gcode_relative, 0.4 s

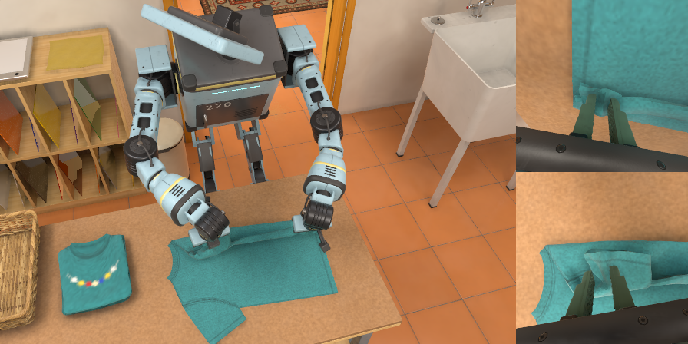R 574 -191 865, -42 -7 -91, -17 98 1, 22. L 593 128 830, -42 5 -91, -11 -99 0, 18. Base. Camera 1370 -240 2048, -64 17 -75, 26 97 0

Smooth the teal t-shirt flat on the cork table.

T1 G91 G1 X2.8 Y-13.4 Z-0.1 A0.0 B0.0 C-0.1 S45.5
T2 G91 G1 X1.7 Y13.1 Z-0.1 A0.0 B0.0 C0.0 S46.4
